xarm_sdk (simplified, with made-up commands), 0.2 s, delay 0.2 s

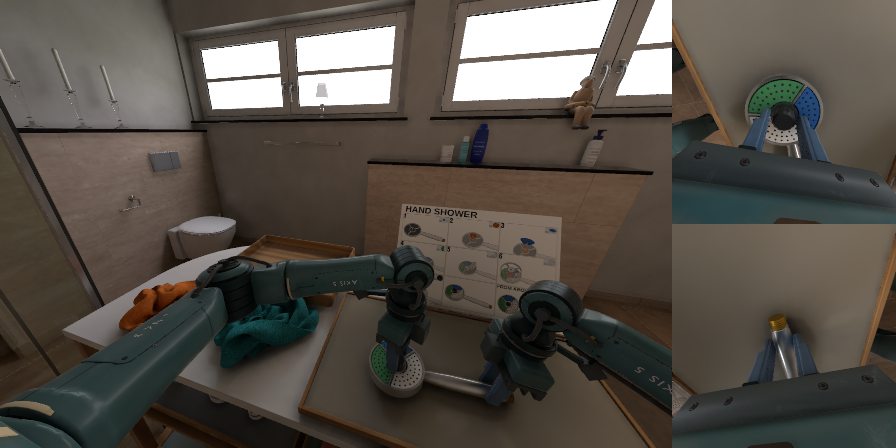R 464 -168 35, -1 15 -99, -100 -4 0, 26. L 457 4 62, 0 0 -100, 92 -39 0, 38. Base. Camera 118 28 482, 88 28 -38, 30 -95 0
right.set_servo_cartesian([464.1, -168.4, 35.2, 179.9, 8.4, -87.7])
right.set_gripper_position(198)
left.set_servo_cartesian([456.6, 3.8, 62.1, -179.9, 0.3, 67.1])
left.set_gripper_position(292)
base.move(0.0, 0.0, 0.0)

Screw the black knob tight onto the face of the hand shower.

right.set_servo_cartesian([464.3, -168.4, 35.3, 179.9, 8.4, -87.8])
right.set_gripper_position(169)
left.set_servo_cartesian([456.4, 3.7, 63.0, -179.9, 0.4, 66.3])
left.set_gripper_position(207)
base.move(-0.1, -0.1, 0.0)
